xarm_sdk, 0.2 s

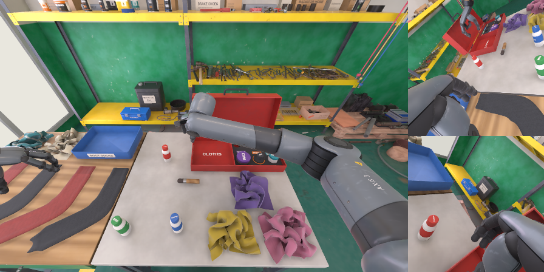R 640 66 1013, 0 0 -100, 89 45 0, 52, tips 17 13 123, 27 81 125, 6 81 125, -13 40 67. L 394 530 1056, 0 1 -100, -69 72 1, 96, tips 17 13 122, 29 -106 123, 6 -107 125, -18 -107 121. Base. Head 0 42. Camera 134 0 1462, 74 0 -67, 0 -100 0
right.set_servo_cartesian([639.7, 65.9, 1013.3, -179.8, 0.2, 116.6])
right.set_gripper_position(459)
right.move_thumb(16.9, 12.5, 123.4)
right.move_index(26.6, 80.8, 124.8)
right.move_middle(5.6, 81.0, 124.6)
right.move_ring(-13.1, 40.0, 66.6)
left.set_servo_cartesian([393.6, 530.3, 1055.5, 179.4, 0.5, -136.0])
left.set_gripper_position(850)
left.move_thumb(16.9, 12.7, 121.9)
left.move_index(29.1, -106.0, 123.5)
left.move_middle(5.6, -107.0, 124.6)
left.move_ring(-18.0, -107.0, 121.0)
base.move(0.0, 0.0, 0.0)
head.move(0.1, 42.1)

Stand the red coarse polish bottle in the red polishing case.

right.set_servo_cartesian([642.9, 116.2, 1013.1, -180.5, -0.1, 117.1])
right.set_gripper_position(462)
right.move_thumb(17.0, 12.5, 123.4)
right.move_index(26.4, 80.8, 124.8)
right.move_ring(-13.1, 40.0, 66.7)
left.set_servo_cartesian([393.5, 530.4, 1055.6, 179.5, 0.5, -136.0])
left.move_thumb(16.8, 12.6, 122.0)
left.move_middle(5.6, -106.9, 124.6)
base.move(-0.1, 0.0, 0.0)
head.move(0.0, 42.0)
